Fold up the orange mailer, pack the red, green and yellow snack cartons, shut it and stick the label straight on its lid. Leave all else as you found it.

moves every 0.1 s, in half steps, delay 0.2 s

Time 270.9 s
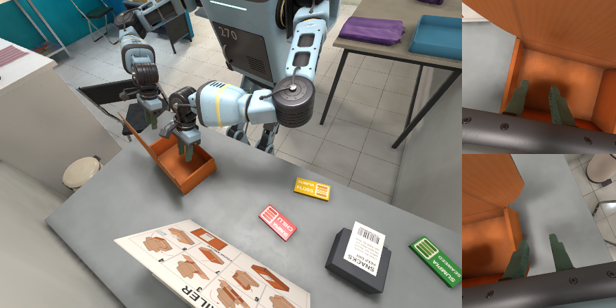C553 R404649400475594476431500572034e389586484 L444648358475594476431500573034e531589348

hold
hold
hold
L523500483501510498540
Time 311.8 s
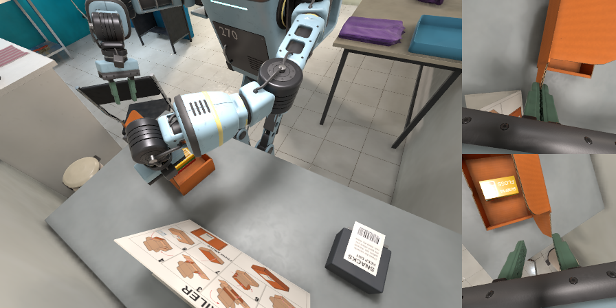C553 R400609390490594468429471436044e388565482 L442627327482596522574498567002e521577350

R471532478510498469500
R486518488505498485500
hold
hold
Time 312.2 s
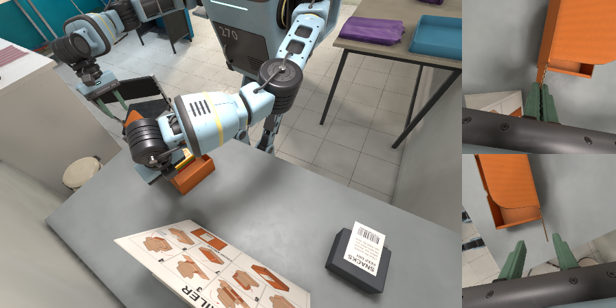C553 R391618385520596480426501433044e393572473 L442627327482596522574498567002e521577350

hold
R498512496500500500490
R498524490
R499534486e507508485
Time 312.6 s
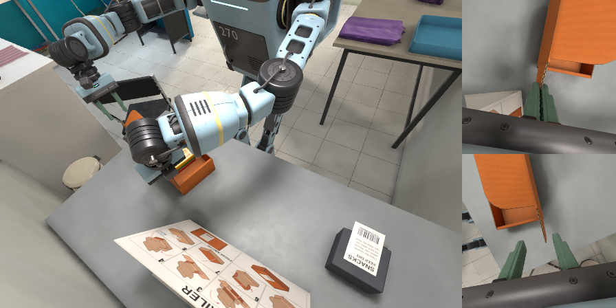C553 R391618385522596480426502433044e393572472 L442627327482596522574498567002e521577350

R497536485499498502500
R498532487
R499526489500498500500
R498516493
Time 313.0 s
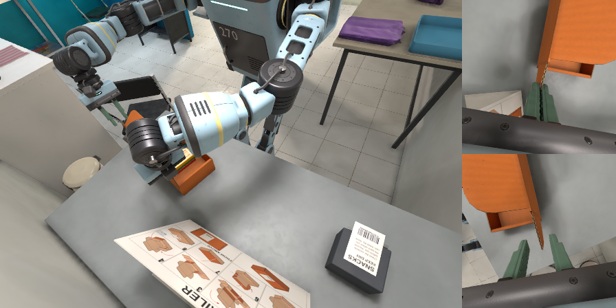C553 R390625383522596480426502432034e395574469 L442627327482596522574498567002e521578350

hold
hold
hold
R500500500500500500466
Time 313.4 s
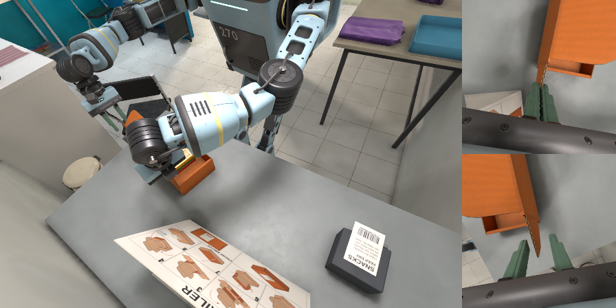C553 R390628381522596480427502432034e396576467 L442627327482596522574498567002e521578350

hold
hold
hold
hold
hold
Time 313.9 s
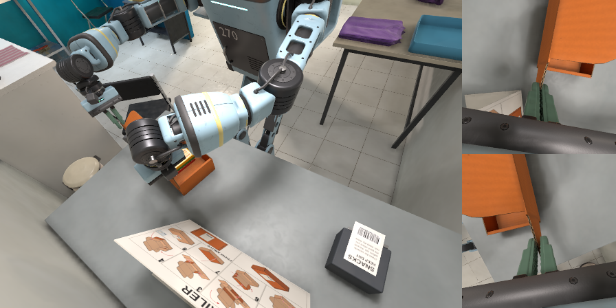C553 R390628381522596480427502432003e396576467 L442627327482596522574498567002e521578350

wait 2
R503500503502510501500 L500500503502490501500
R508500507502526501500 L503500505502472501500
R513500509502542501500 L505500510500456500500
R518500510502554501500 L505498512500444500500e547500482
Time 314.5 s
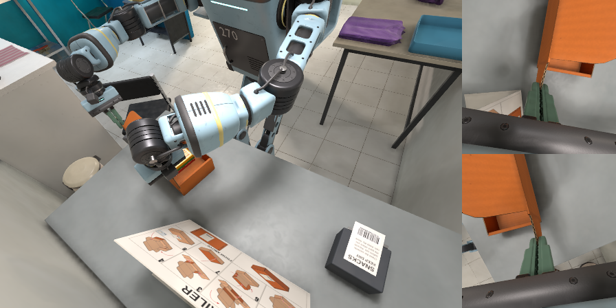C553 R390628381521596480425502433002e396576468 L443627327482596522572498569002e522578350

R521500510500558503500 L504498514499438502500
R523500507500562503500 L504500520499436502500
R523500504500564503500e492486512 L505500522499436502500
R526500504500564503500 L505500525497436503500
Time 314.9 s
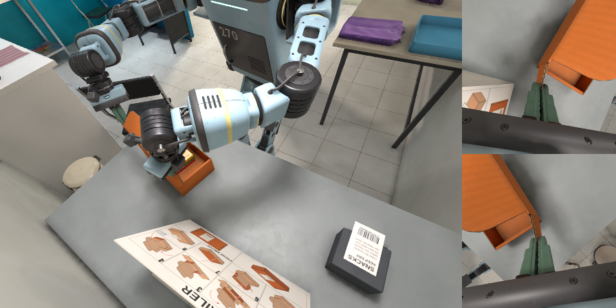C553 R394628383512596474406502465002e392576475 L444627329475596513541499591002e531578346

R527500502497564503500 L503500527498438506500
R528502501496564505500 L502502528498436506500
R528504501493562505500 L501504530495438509500e513498498
R530506499490562505500 L502506531495438512500e510500498
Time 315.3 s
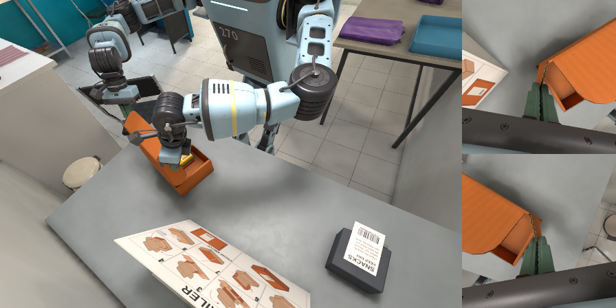C553 R399628384496595470401500512002e390574478 L445627334471596498495501600002e538579344

R533508499485560508500 L504508532493440518500e508508499
R534512503482558511500 L505514534489442522500
R536516507476550516500 L510518535485450529500
R536526513468540522500 L515526534480460536500
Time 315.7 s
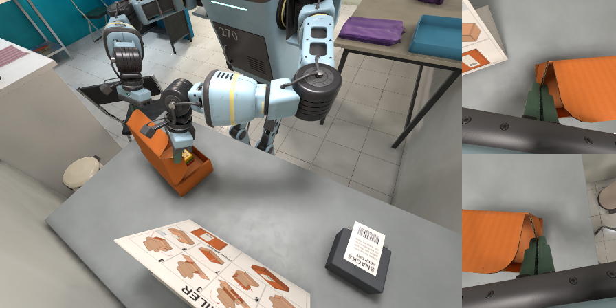C553 R405629384477592468416498555002e392574475 L446628341468592479450502587002e540579344

R534532519464528530500e509532489 L521534534475474539500
R531536522463512534500e509536492 L526538531469488539500e536544504
R527542523465502538500e512546492 L527544526465498538500e536546507
R524546524466498539500e519554490 L526548522463502537500e532558515
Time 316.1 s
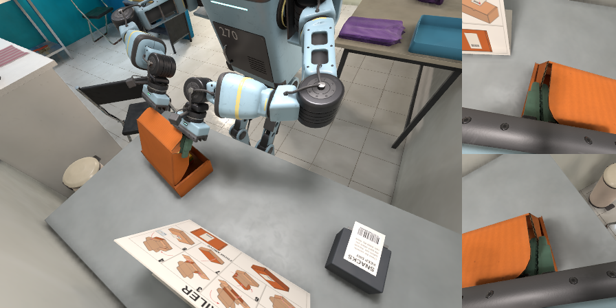C553 R413634387453578459437503578002e394580472 L449633348456578455427497568002e545587344

R520546520467498538500e526556485 L523548520464502535500e529566522
R517542514470498538500e528554482 L518546516467502532500e522564524
R512538510477498533500e528548482 L514542512469504526500e514554523
R508524507485498521500 L509528508480504514500
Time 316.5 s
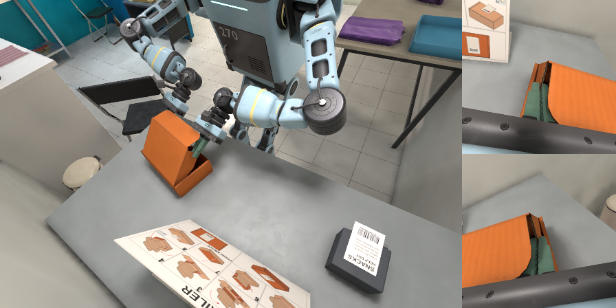C553 R418644392435549442436506576002e397590470 L454643353438548438427495569002e552599347

hold
hold
R500498497502500501500
R500498497502500501540
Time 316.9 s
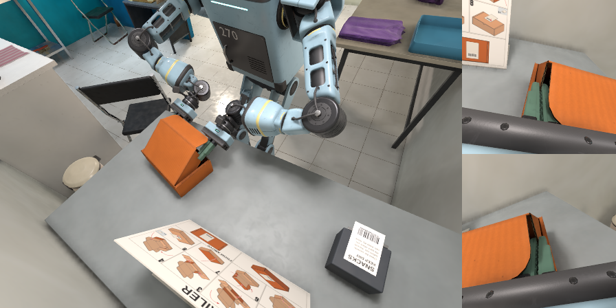C553 R420649394430531436434505575002e401597468 L456648355432530433429496570002e554606350

R500498497502500501540
R498498499502500501540
R498498499500500500531 L500502500500500500500
hold
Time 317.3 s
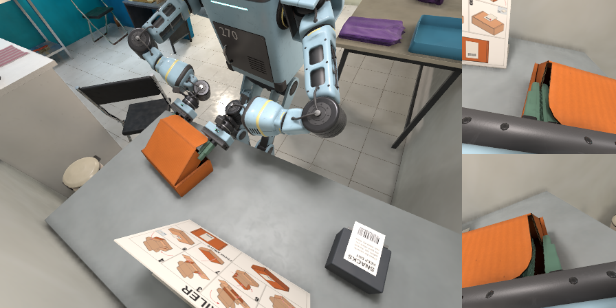C553 R420649394430531436434505575022e401597468 L456648355432531434429496571002e554606350

R498500499
R499500504502500501500
R506496529508494507500
R508492555518488513500
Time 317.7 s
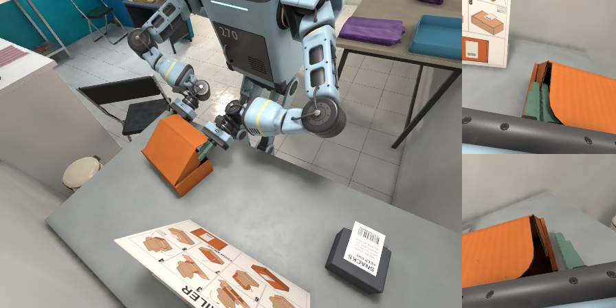C553 R420649394430531436434505575053e401597468 L456648355432531434429496571002e554606350

R482500567534484519500e468460525
R452506562547484525500e460452540
R438480529557488523500e462440538
R438444492561494515500e473416516
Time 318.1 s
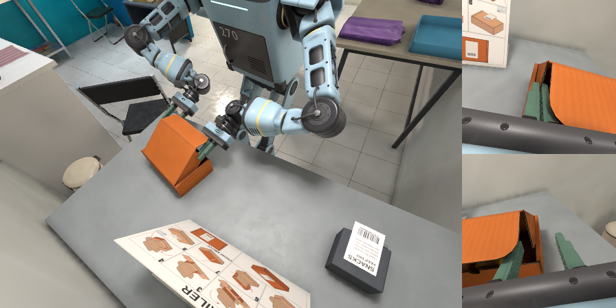C553 R421648402432533434429493570053e397593472 L456648355432531434429496571002e554606350

R445424469560496510500e488400495
R455420464559496508500e500398484
R484430463557486504500e511408475
R520450462557474499500e518424470
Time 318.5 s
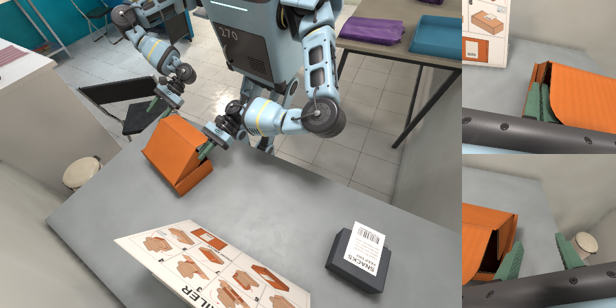C553 R407639404431550448428453550053e391576476 L456648355432531434429496571002e554606350

R555464460553462493500e523442467
R579476460547454488500e527456465
R588488465547452485500e531464464
R587488464546452487500
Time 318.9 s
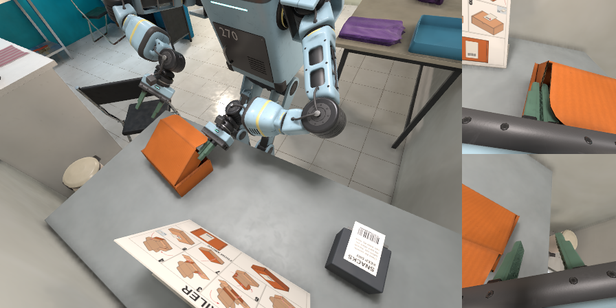C553 R409627396439568460422438514053e394559470 L456648355432531434429496571002e554607350

R581498461539452491500
R573516465533454499500
R549528471519462506500
R530536478506470511500
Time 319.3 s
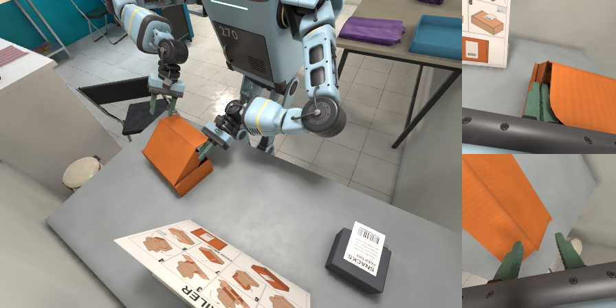C553 R426625389457584466420447471053e402554462 L456648355432531434429496571002e554606351

R516538485501478511500
R512530486499482510500e514508483
R505516491498490506500
R503506497
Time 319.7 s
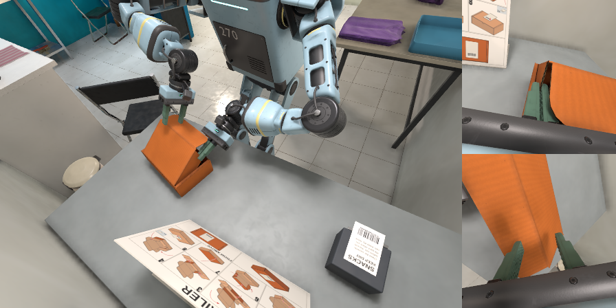C553 R436632383461585465435448444053e407557455 L456648355432531434429496571002e554606351

hold
R500502500500500500500
L500498500500500500528
hold
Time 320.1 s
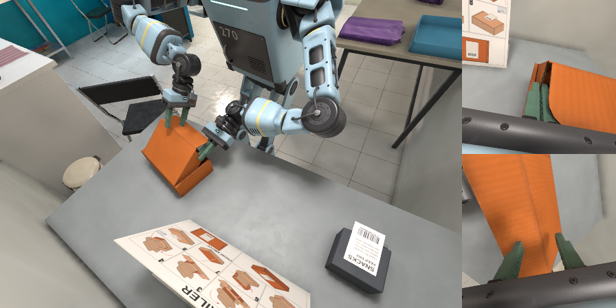C553 R437634382460584462440445442052e408557453 L456648355432531433429496571002e554606351

hold
R500504500
L503496503
L524490515497504495500
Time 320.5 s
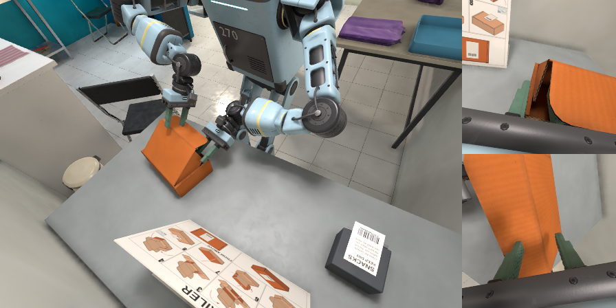C553 R437634382460584462440445442052e408557453 L456648355432530434429496571030e554606351

L547486522493506486500
L554492489495508472500e544460483
L544498448503506463500e546436474
L508486430519500466500e519428474
